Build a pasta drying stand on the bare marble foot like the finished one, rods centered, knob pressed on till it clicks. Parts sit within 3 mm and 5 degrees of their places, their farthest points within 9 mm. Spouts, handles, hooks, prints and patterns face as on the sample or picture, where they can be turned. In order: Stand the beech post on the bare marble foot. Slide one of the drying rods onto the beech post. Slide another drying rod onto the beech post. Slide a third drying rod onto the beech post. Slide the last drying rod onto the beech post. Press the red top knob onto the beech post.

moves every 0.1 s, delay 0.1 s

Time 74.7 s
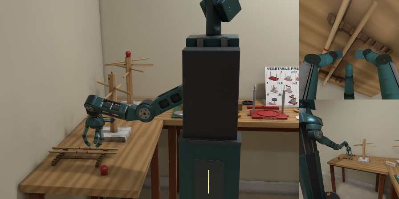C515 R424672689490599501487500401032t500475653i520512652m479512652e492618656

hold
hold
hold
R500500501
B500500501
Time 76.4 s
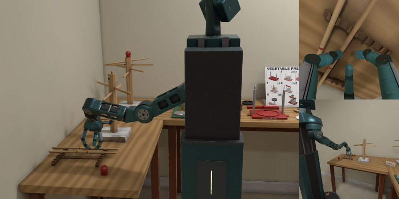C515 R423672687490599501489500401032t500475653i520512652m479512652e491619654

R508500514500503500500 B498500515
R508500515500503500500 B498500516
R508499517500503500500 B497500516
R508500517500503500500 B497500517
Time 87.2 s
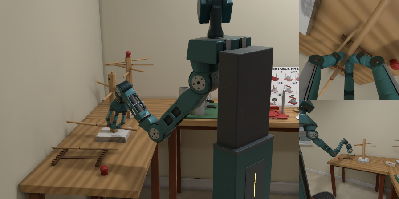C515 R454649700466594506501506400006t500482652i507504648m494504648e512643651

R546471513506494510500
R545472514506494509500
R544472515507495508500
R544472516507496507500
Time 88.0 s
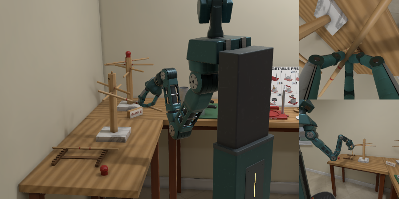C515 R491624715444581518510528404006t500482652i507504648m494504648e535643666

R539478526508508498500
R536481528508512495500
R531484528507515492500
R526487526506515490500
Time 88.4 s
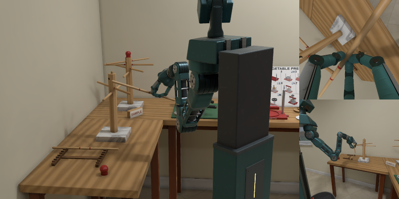C515 R507615727450580534499539408006t500482652i507504648m494504648e539638674

R520490524504515488500
R517492523503515488500
R512493522503514487500
R507493521502512487500
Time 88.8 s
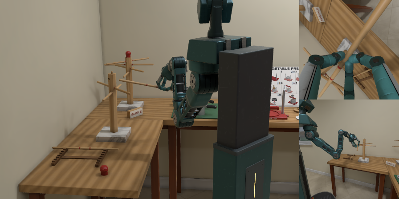C515 R517611738473584548486545412006t500482652i507504648m494504648e534633677

R498494517501509489500
R491496513501506491500
R487497508501503494500
R487499504
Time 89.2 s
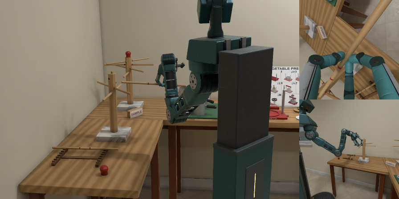C515 R516609745492585551483549415006t500482652i507504648m494504648e526629678

R492500501
R497500500
hold
hold
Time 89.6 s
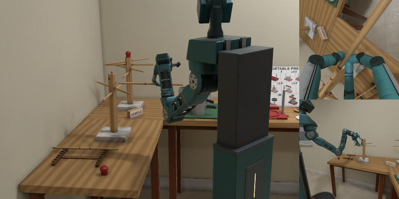C515 R513609745493585551483550415006t500482652i507504648m494504648e524629677

R498500501
R497500502
R495500502500501500500
R494500501
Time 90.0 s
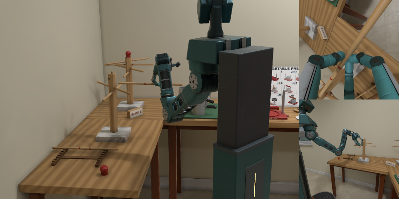C515 R512609746493585551483550415006t500482652i507504648m494504648e524629677

R495500501
R497500501
R498499500
hold
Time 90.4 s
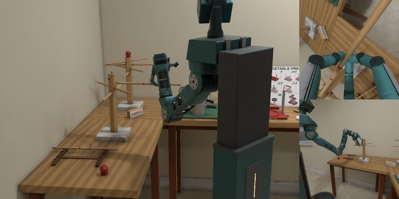C515 R510609746493585552483550415006t500482652i507504648m494504648e523628677

R500500500
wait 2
R499500500
R497500500
R495500500
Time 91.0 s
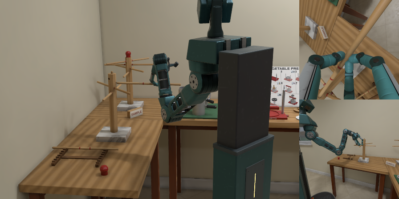C515 R510609746493585551482550415006t500482652i507504648m494504648e522628677

R494500501
R494500501
R494500501
hold
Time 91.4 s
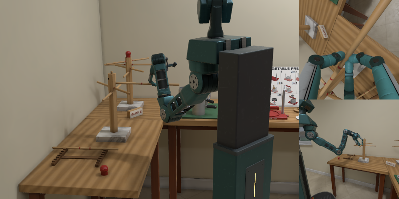C515 R507609747493585551482550415006t500482652i507504648m494504648e521628677

hold
hold
R499497500500500499500
R498494500500500498500
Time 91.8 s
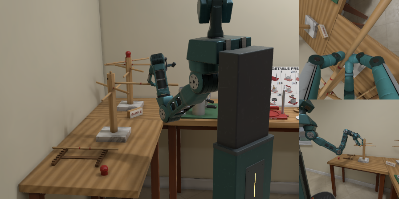C515 R506609747493585551483550415006t500482652i507504648m494504648e520628677

R497491501499500497500
R495491501499500496500
R491493502
R487496503500500498500
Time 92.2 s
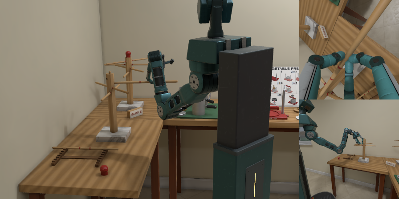C515 R504605747497586551485550415006t500482652i506504648m494504648e517624678

R480498504
R475500504t500518491m512493492
R473501504
R474501504
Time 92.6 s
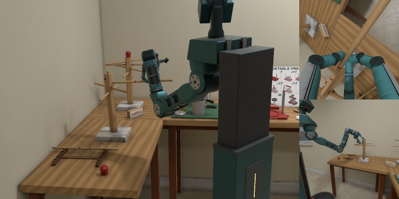C515 R497605748499586551485550415005t500482652i506504648m494504648e512621677

R478501504
R484501503
R490501501
hold
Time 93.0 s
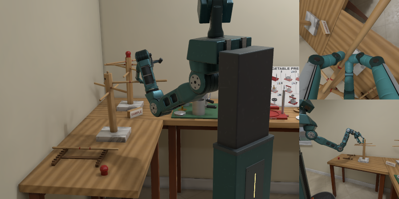C515 R491605749499586551485550415005t500482652i506504648m494504648e509620676

R497500501
R498500501
R497500501
R494500502
R488500503
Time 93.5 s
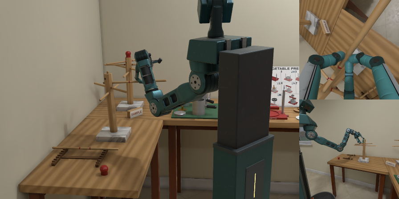C515 R490605750499586551485550415005t500482652i506504648m494504648e509619676

R481500504
R476501504
R471502505
R468502506
